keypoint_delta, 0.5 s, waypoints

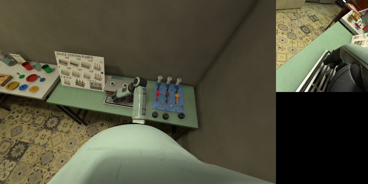R -116 799 452, -3 100 4, -100 -3 5, 115, tips 20 -19 144, 27 131 146, 5 134 145, -16 132 143. Base. Head -8 56. Camera 845, 0 83 56, 100 0 0

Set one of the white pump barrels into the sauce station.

R502441481497501480502499520t500500500i500500500m500498501r500500500 B500500500
